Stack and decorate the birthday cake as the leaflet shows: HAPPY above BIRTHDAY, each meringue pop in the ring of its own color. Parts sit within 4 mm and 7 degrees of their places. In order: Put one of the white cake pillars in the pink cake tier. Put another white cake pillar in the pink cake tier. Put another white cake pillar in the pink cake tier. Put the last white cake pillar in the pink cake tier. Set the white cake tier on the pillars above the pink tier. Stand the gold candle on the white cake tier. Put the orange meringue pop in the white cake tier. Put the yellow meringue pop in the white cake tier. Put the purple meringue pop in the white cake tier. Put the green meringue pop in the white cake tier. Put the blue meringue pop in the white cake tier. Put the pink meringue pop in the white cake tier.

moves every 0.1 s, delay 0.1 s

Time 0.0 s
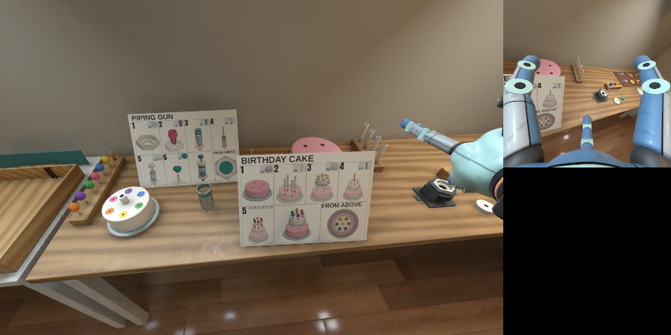C542 R586551322535524591592513462142t500418647i571541647m429541647e516523194 E494542

hold
B503498500
B512493500
B524486500
B536480500
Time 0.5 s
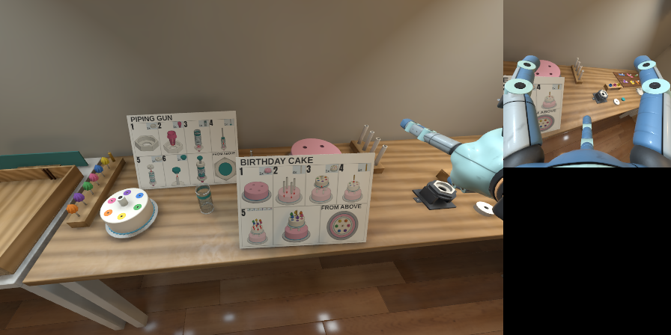C542 R586550322535523591592513462142t500418647i571541647m429541647e516523195 E494542

B545474500
B550471499
B553469499
B552470500
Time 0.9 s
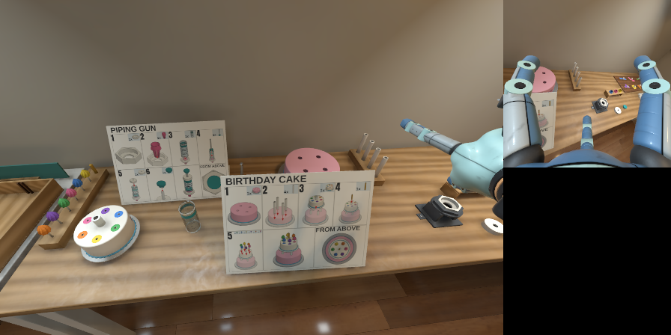C542 R586551322534524591592513462142t500418647i571541647m429541647e516523194 E494542

B549472500
B542476500
B533481500
B522488500
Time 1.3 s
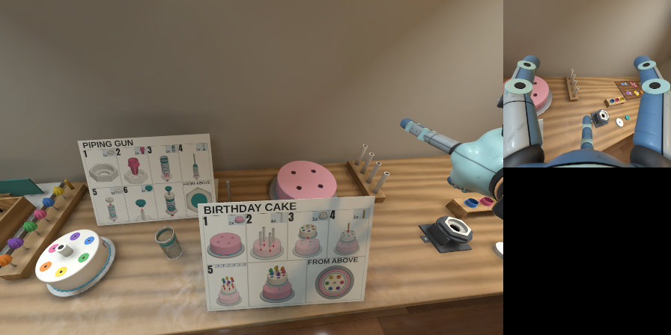C542 R586551322534524591592513462142t500418647i571541647m429541647e515523193 E494542

B510495500
hold
hold
hold
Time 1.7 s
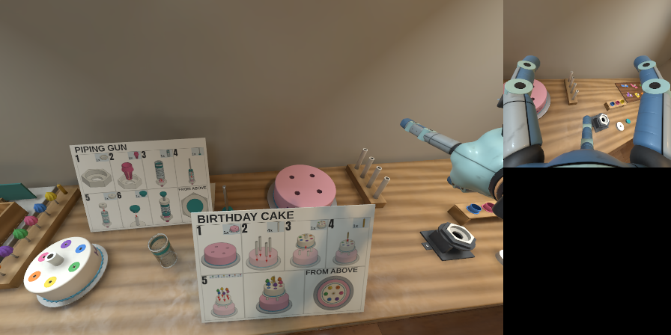C542 R586551322535524591592513462142t500418647i571541647m429541647e516523194 E494542

hold
hold
hold
R501506508497499498500t500503500i497498500m503498500
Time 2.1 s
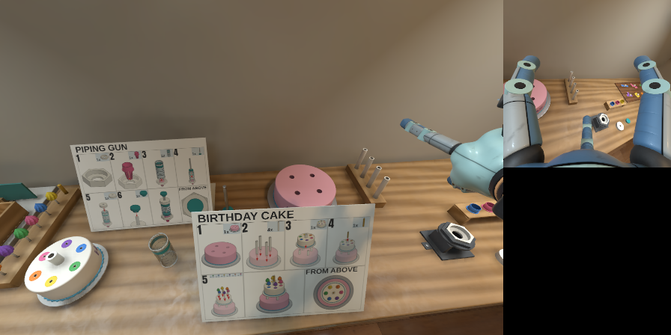C542 R586551322535524591592513462142t500418647i571541647m429541647e516523194 E494542

R502513517493497496500t500512500i490494500m510494500
R502519524489494495500i490494500m510494500
R500523527487493493500t500510499i491495499m509495499
R499525528486492492500t500507499i491495499m509495499
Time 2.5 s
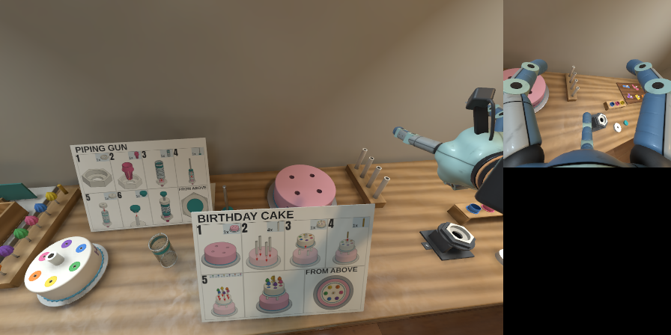C542 R586559331530534589595500468122t500431647i560534647m440534647e526517202 E494542

R499525527486491492500t500505500i490495500m510495500
R500526525486490493500t500505500i489494500m511494500
R501526524487490492500t500506500i489494500m511494500
R504526524488490491500t500508500i490494500m510494500
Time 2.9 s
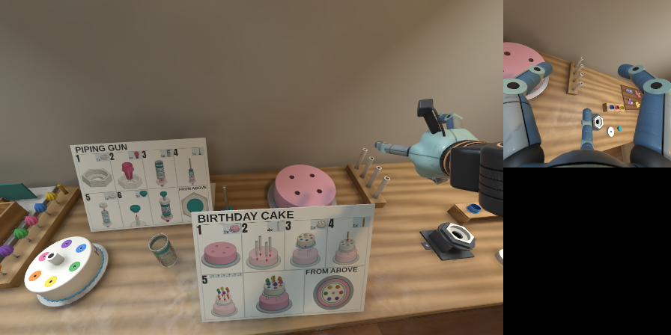C542 R586570342523549584597483483098t500438646i547528647m453528647e535511216 E494542

R506527523488490491500t500509500i490494500m510494500
R509527522488491491500t500509500i490494500m510494500
R511527521488491490500t500509500i490494500m510494500
R513526519488490490500t500508500i490494500m510494500
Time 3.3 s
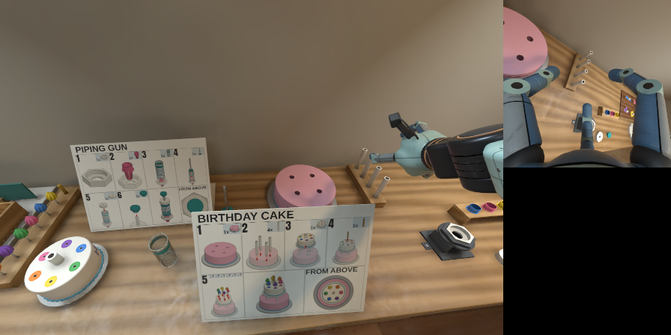C542 R589582352520561577594467502073t500449646i536521647m464521647e542510233 E494542

R515525518488490490500t500512500i490494500m510494500
R518525517488490491500t500512500i490494500m510494500
R519524516488490491500t500512500i490494500m510494500
R520523515488490492500t500512500i496497500m504497500
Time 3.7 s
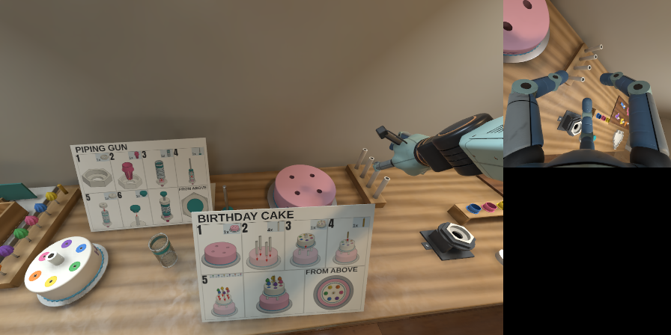C542 R597594359518572567587456523045t500463647i524514647m476514647e549511248 E494542

R521522514488489493500t500512500i496498500m504498500
R522523514488489494500t500503500m502499499
R522524514488489494500t500506497i488493495m512493495
R523527514487488495500t500504500i499499500m501500500
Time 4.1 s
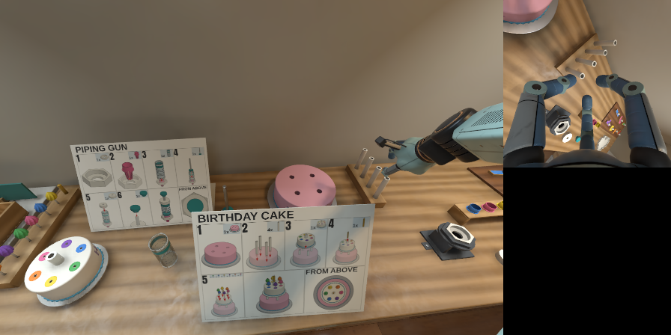C542 R606604365515582556577455545031t500472646i518511646m482511645e558515263 E494542

R523529513488488496500t500508498i493496496m507496497
R518530512491491498500t500513496i486492493m514492493
R511527509495495499500t500500501i500501500m500500501
R505516505498497499500i508505504m492505504
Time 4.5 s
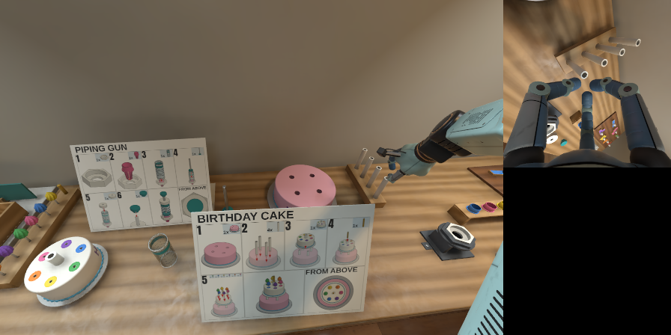C542 R613617370511588545568460562007t500483643i508505641m492505641e566523276 E494542

R502505501
R500500500
hold
hold
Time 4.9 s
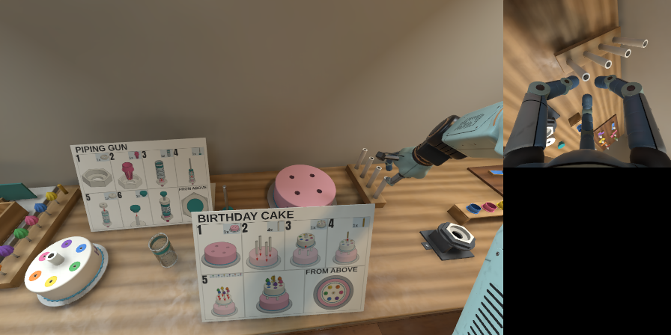C542 R614618370511588545567460562029t500477646i519511646m481511647e567523277 E494542

hold
R502509504
R503519508
R503524509500501500500
R503524507
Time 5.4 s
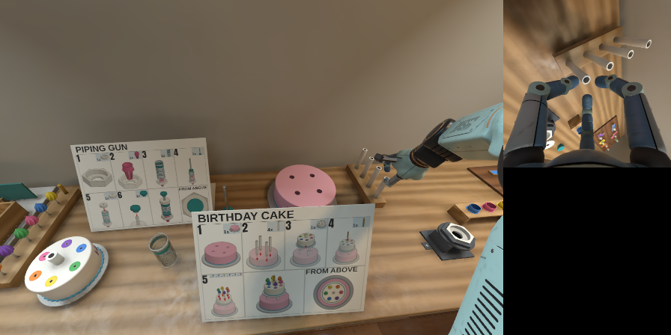C542 R615623373511588545567460562029t500477646i519511646m481512647e569526281 E494542

R501521503
R501517501
R500509501
R500503500
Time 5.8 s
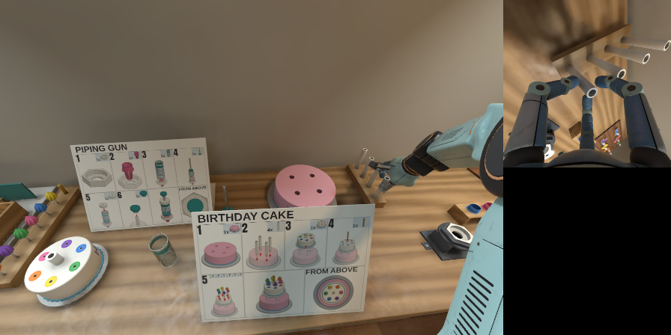C542 R616632374512588545567459562029t500477646i519511646m481512647e571529284 E494542

hold
Rt500505500i496498500m504497500
hold
Rt500505500i496497500m504497500
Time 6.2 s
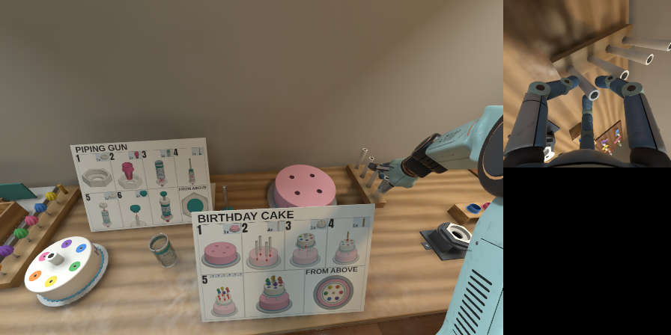C542 R616632374512588545567459562025t500479647i518511647m482510647e571529284 E494542

Rt500505500i496497500m505497500
Rt500505500i496497500m505498500
Rt500501500i498499500m502499500
Rt500504497i494496496m506496496
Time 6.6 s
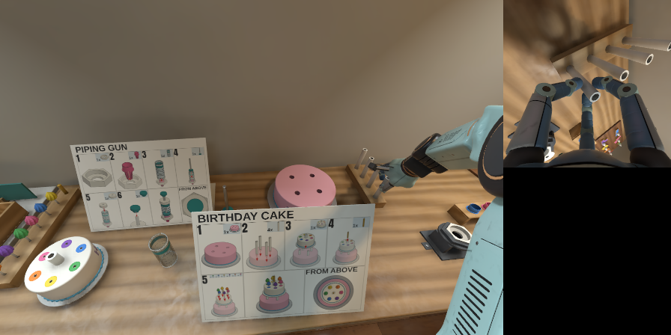C542 R616632374512588545567459562017t500484647i515509647m486508648e571529284 E494542

Rt500509495i487493492m512492492
Rt500513494i483491490m517490490
Rt500512494i485492491m516492491
Rm516492491
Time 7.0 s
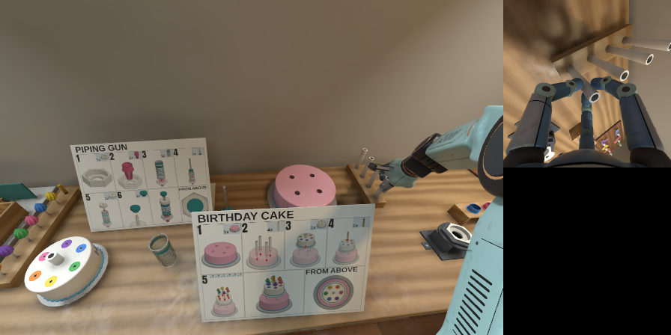C542 R616632374512588545567459562014t500485646i513507646m487507646e571529284 E494542

hold
hold
R500489501
R499478501
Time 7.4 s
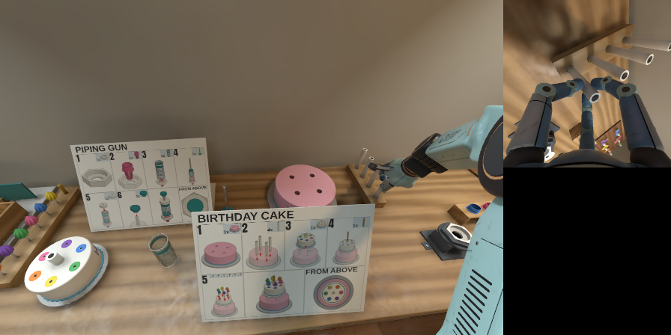C542 R615632374511588545567460562014t500485646i513507646m487507646e570528284 E494542

R495472501501499500500
R489470503500498500500
R475471507499496500500
R462473510498493500500
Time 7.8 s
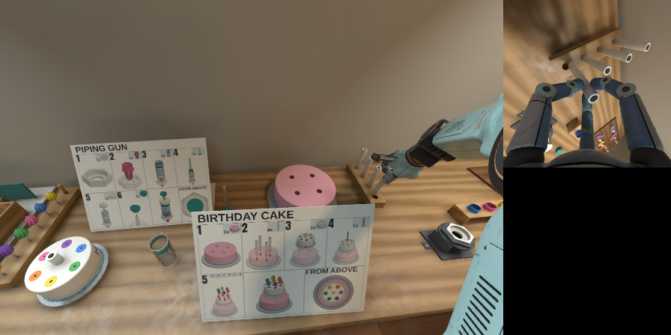C542 R612619375511588546566459563013t500486645i513507645m487508646e566524279 E494542

R454477511498492500500i485494492m515490490
R453480512498492500500
R451482513498492501500
R451486512498492501500
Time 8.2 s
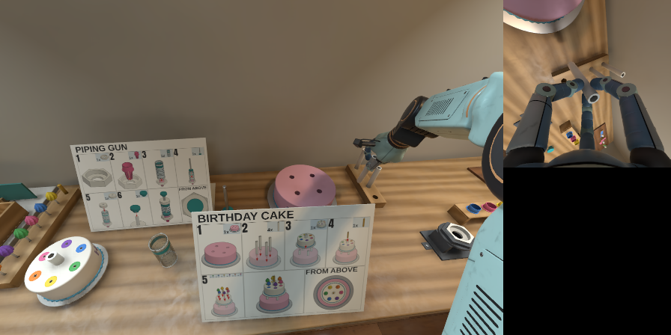C542 R592609380506590544558461572013t500486645i513507645m487508646e559522277 E494542

R451488512498492501500
R450489512498491501500
R449492513499491500500
R452496513499492500500
